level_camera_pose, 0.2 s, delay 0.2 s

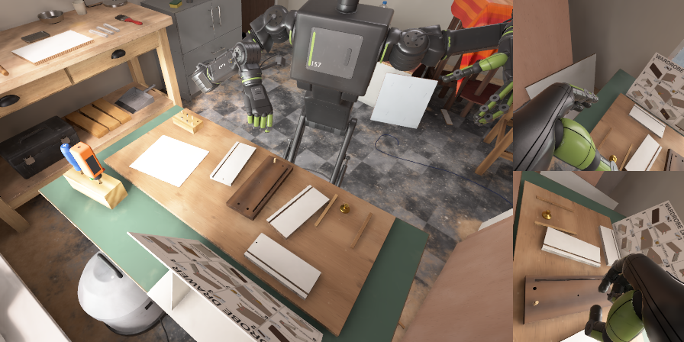R 25 570 696, -2 100 -3, 35 -2 -93, 9, tips 17 30 107, 18 65 108, 7 44 74, -10 40 66, -22 39 59. L 457 338 530, -73 68 -4, -23 -19 95, 96, tips 15 12 123, 21 -106 124, 4 -106 125, -13 -107 122, -28 -104 102. Base. Camera 1594, 1 74 67, 100 -1 0
R506643424498600497535498407009t500500500i500500500m500500500r500500500l500500500 L614584382427568496477481595096t500500500i500500500m500500500r500500500l500500500 B500500500

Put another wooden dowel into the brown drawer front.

R484639433498600498512498401009 L614584383
